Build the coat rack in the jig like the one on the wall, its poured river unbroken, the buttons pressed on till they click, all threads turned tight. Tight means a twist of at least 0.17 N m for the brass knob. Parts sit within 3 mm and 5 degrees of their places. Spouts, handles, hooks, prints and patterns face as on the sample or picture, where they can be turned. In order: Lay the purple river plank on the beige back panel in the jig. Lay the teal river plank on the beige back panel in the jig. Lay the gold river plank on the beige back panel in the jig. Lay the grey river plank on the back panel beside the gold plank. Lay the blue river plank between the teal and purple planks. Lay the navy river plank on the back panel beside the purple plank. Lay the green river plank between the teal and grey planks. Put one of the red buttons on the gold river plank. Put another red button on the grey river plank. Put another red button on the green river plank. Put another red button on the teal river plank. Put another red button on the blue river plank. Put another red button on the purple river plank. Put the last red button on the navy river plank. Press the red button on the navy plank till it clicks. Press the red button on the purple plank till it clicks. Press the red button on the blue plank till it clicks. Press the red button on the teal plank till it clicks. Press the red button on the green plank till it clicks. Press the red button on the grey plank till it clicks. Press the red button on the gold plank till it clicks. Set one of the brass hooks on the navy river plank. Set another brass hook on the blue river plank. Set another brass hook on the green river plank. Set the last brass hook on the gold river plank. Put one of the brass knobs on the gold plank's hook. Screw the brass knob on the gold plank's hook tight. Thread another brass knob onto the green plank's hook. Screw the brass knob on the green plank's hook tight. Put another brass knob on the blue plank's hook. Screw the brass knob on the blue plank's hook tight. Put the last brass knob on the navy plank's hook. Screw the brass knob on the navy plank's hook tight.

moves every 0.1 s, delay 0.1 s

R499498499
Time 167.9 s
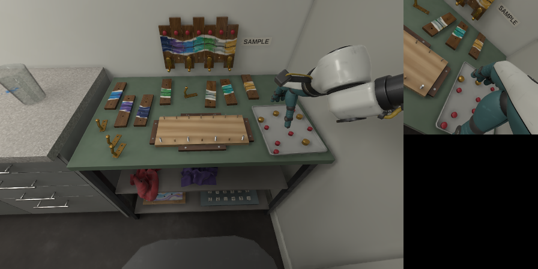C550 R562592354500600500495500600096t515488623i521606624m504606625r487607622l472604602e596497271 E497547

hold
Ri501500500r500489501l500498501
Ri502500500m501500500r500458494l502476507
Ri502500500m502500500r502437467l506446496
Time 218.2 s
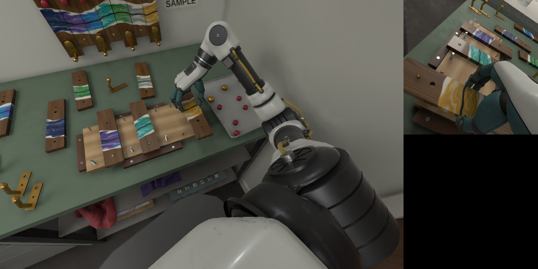C557 R495613352505598482408498461049t515514625i524578626m506578625r490542556l478541551e562599320 E461554

R499504497
hold
R500498499
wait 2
R500499499499500500500
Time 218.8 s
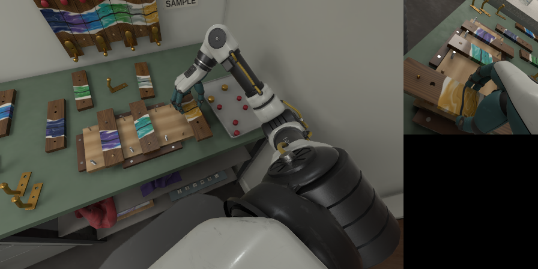C557 R495615352505598482408498461049t515514625i524578626m506578625r490542556l478541551e562599319 E461554

R501501500498500499500
R500503500498500499500
R500503499499500500500
R500503498
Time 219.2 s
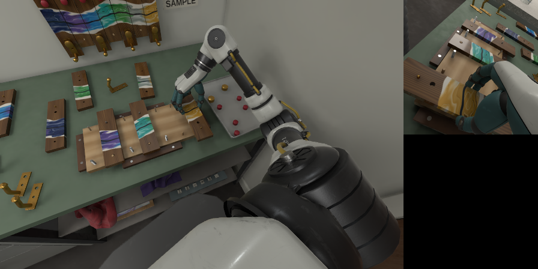C557 R495616352506598480408498461049t515514625i524578626m506578625r490542556l478541551e561600319 E461554

R500504498
R499505499
R499506499
R500506499
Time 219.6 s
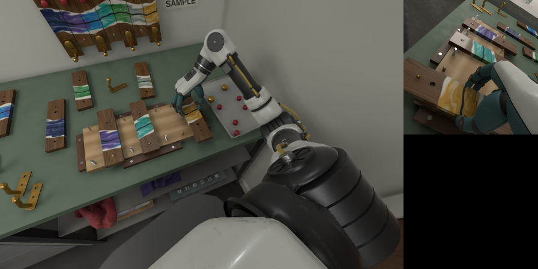C557 R495619352506598480408497461049t515514625i524578626m506578625r490542556l478541551e561602318 E461554

R500507498
R500507498
R500505499
R500502499
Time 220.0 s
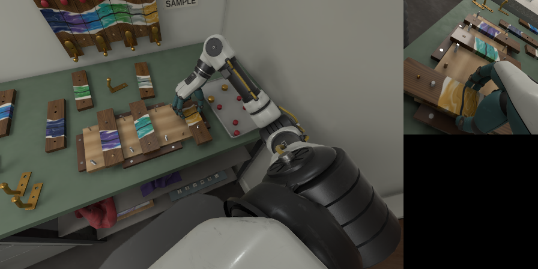C557 R495622352506598480408497461049t515514625i524578626m506578625r490542556l478541551e561603317 E461554

R500500499
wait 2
Rt500509499i499495499m500496499
R500498499t501500500i500499500m500499500
R500496499t500498500i500502500m500502500
R500494499t500496500i500504500m500504500
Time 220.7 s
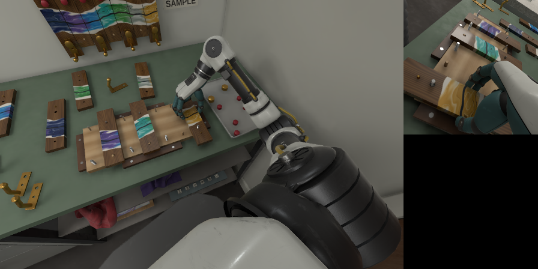C557 R495622352506598480408497461052t515512625i524579626m506579625r490542556l478541551e561603317 E461554

R500489498t500491500i500511500m500511500r500499502l500499502
R499483499t500489500i500514500m500513500r500497503l500499504
R498475503501500500500t500492500i500510500m500509500r500499506l500499503
R497471509502501501500t500497500i500504500r500499504l501499505
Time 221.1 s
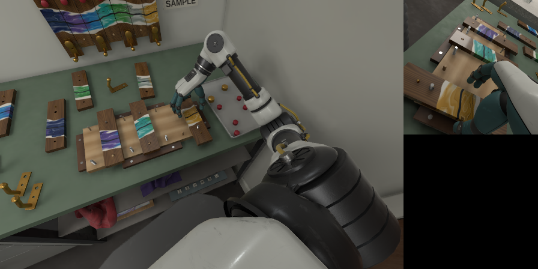C557 R495618353506598480408498461074t515502625i524591626m506591626r490540559l478540554e561601318 E461554

R492477525504502502500r500500503
R487488540506502502500r500500502l501499504
R480497548507503503500i500499500r500500502l500500502
R475501548509503503500r500500502
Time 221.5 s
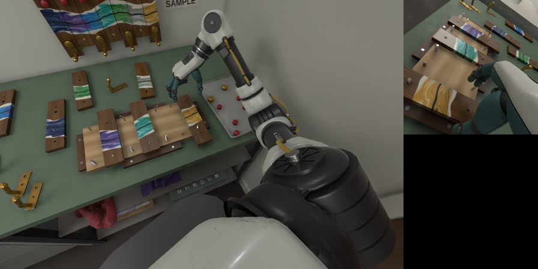C557 R490611368502599487407497464077t515501625i524593626m506592625r490540564l479539559e547598325 E461554

R470503544510503503500r500500502
R465504540510502503500r500500502
R460504535510502503500
R455504531510502503500
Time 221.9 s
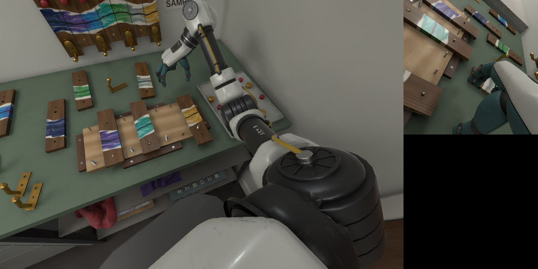C557 R476613386497600499406497467076t515501625i524592626m506592625r490540566l478539559e526594329 E461554

R451504525511502503500
R450504519510501502500
R452503513509501502500
R457502509508500502500
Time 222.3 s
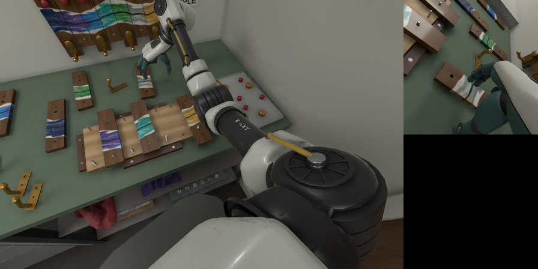C557 R456615395494599511405498469076t515501625i524592626m506592625r490540566l478539559e508586329 E461554

R467502504506500502500
R477500502505500501500
R488500500
hold
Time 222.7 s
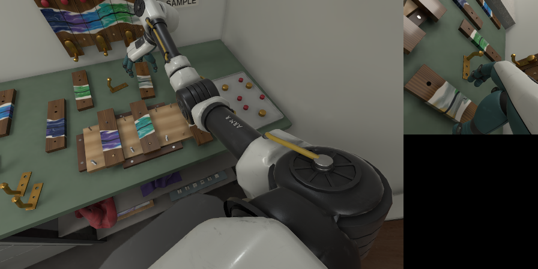C557 R446616397492598517405498468076t515501625i524592626m506592625r490540566l478539559e502583328 E461554

hold
R500498498
hold
R500503498t500504500i500496500m500495500
R500512497
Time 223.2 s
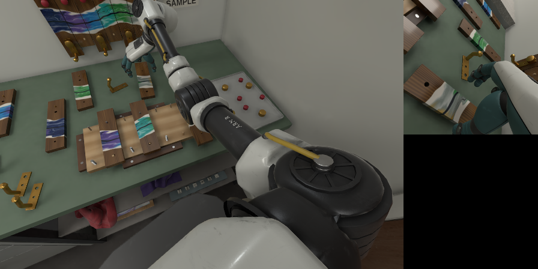C557 R445616398492598518405498468076t515501625i524592626m506592625r490540566l478539559e501583328 E461554

R500519497500501500500m500495500
R500520498t500503500i500496500m500495500
R500517498t500503500m500495500
R500512498t500503500i500496500m500495500
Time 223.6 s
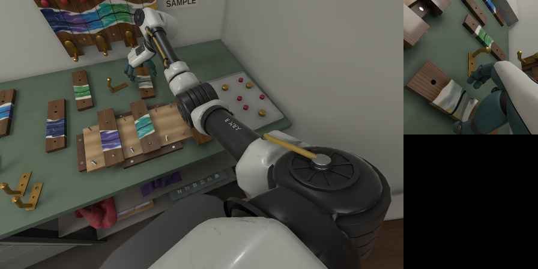C557 R445624397492598518405498469065t515505625i524587626m506585625r490540566l479539559e501586327 E461554

R500507498t500504500i500496500m500495500
Rt500504500i500496500m500495500
Rt500504500i500496500m500495500
Rt500504500i500495500m500495500
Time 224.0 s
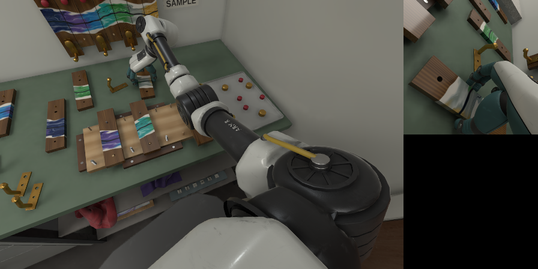C557 R445627397492598518405498469056t515510625i524582626m506579626r490540566l479539559e501586326 E461554

Rt500504500i500495500m500499500
Rt500499500i500495500
Ri500494500
Rt500503499i500498499m500497499
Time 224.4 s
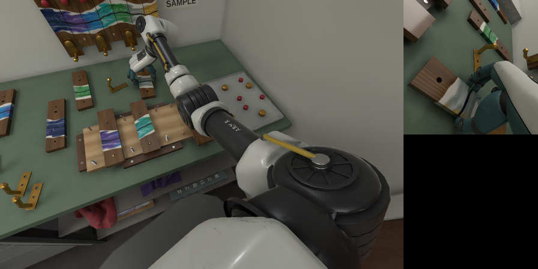C557 R445627397492598518405498469052t515511625i524578626m506578626r490540566l479539559e501586326 E461554

Rt500512499i499496499m500494499r500501498l500500499
Rt501519498i499494499m500492498r500500497l501500497
Rt501519498i499492499m500492498r500500497
Rt501519498i499491499m500490498r500500497l501501497
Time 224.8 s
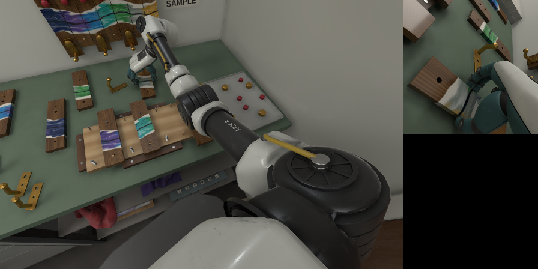C557 R445627397492598518405498469049t515512624i524577625m507577625r490540563l479539557e501586326 E461554

Rr500500497
R500495498r500500497l500500498
R500488498r500500497l500500498
R507482496
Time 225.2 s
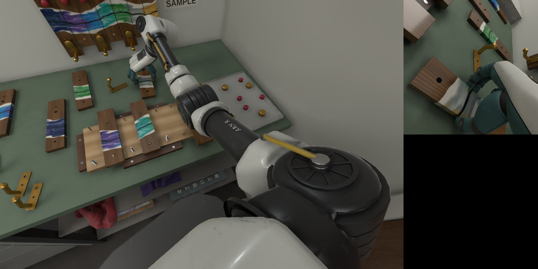C557 R445626397492598517405498469049t515512624i524576625m507576626r490540560l479540555e501586326 E461554

R518478492500499500500m499490497r500501497l500501498
R531478486
R539478482500498501500
R542480477r499501499l500501498
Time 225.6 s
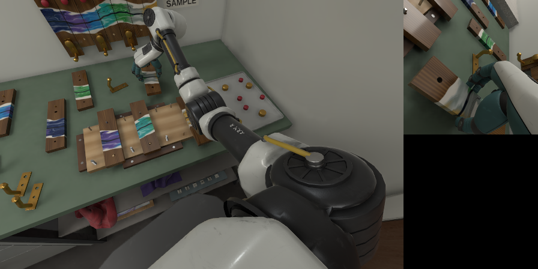C557 R457617393492598518405498468049t515512624i523576625m506576625r490541557l479541552e511594326 E461554

R541481473500498500500
R538483467
R535489462499498500500r500502499
R531493457499497500500
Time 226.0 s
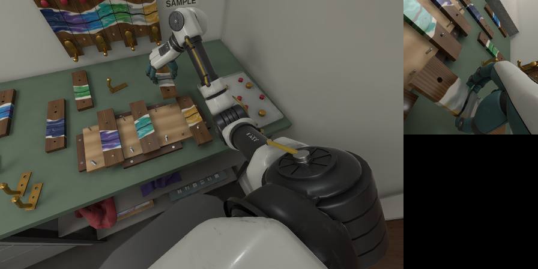C557 R473611380491598518406498466049t515512624i523576625m506576625r490542556l478542551e532603323 E461554

R527494452499497500500
R520494448499497500500
R514495446
R508498449499498500500
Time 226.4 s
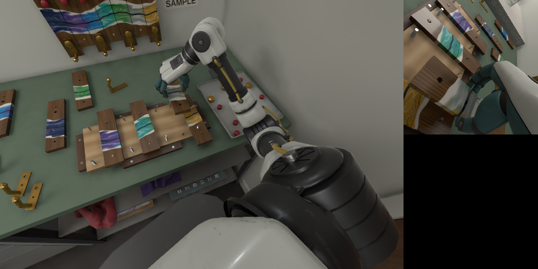C557 R481610360491598518407498462049t515512624i523576625m506576625r490543556l478542550e554605317 E461554

R503503455499498500500
R500508467
R499511481
R499509491
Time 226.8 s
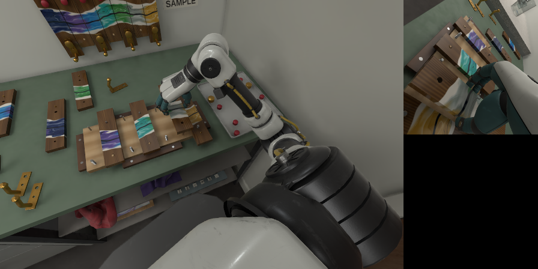C557 R483612347490598517408498461049t515512624i523576625m506576625r490543556l478542550e562606313 E461554

R499504497
R499500499500499500500
R500498499
hold
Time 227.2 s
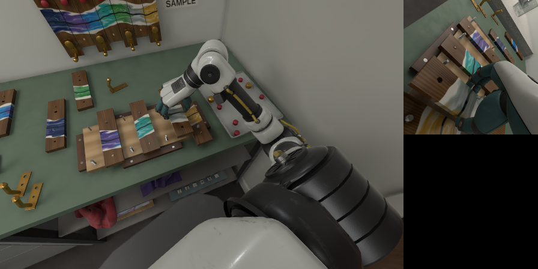C557 R483614346490598517408498460049t515512624i523576625m506576625r490543556l478542550e563608311 E461554

hold
R499502498501500500500t500519498
R498506498503499501500
R498506498503499501500
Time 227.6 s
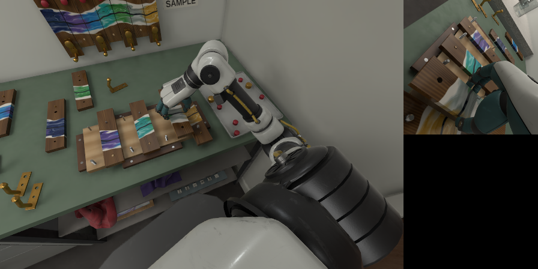C557 R482616345490598518409498459049t515512625i523576625m506576625r490543556l478542550e563609309 E461554

R499504499503500501500
R500503499
R500504498502500501500
R500505498
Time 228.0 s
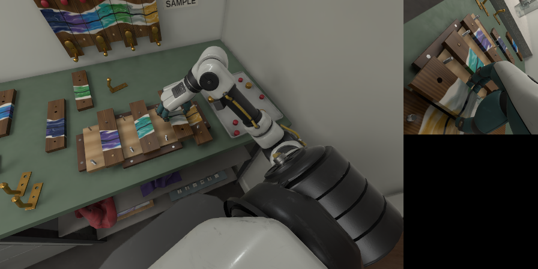C557 R482618345488597521409498459049t515512625i523576625m506576625r490543556l478542550e564610307 E461554

R499506499501500500500
hold
hold
hold
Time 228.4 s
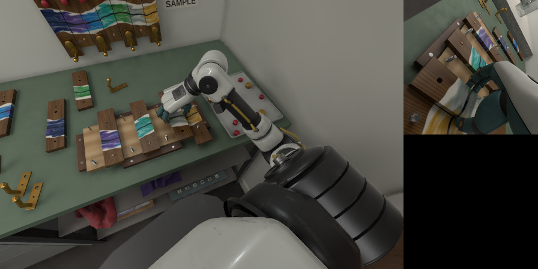C557 R482620346488597522409499459049t515512625i523576625m506576625r490543556l478542550e564611306 E461554

Rt500510499i500496499m500495499
R499499499t499500500i500499500m500499500
R499498499t500498500i500502500m500502500
R500496499t500496500i500504500m500504500
R500491499t500491500i500512500m500512500r500499502l500499501
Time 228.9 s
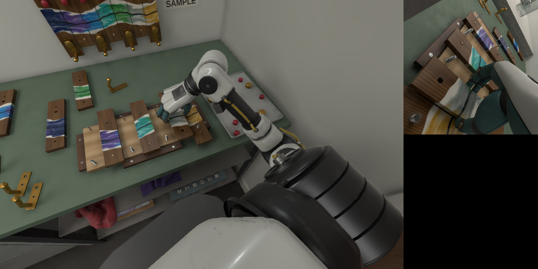C557 R482620346489597522409498459052t514510625i523577625m506577626r490543556l478542550e564611306 E461554

R499485500t500489500i500515500m500515500r500500504l501498505
R499479507499502500500t500494500i500511500m500511500r500499504l500499504
R499477518498504499500i500504500r500497504l501498504
R500484533497507499500r500497504l500499504
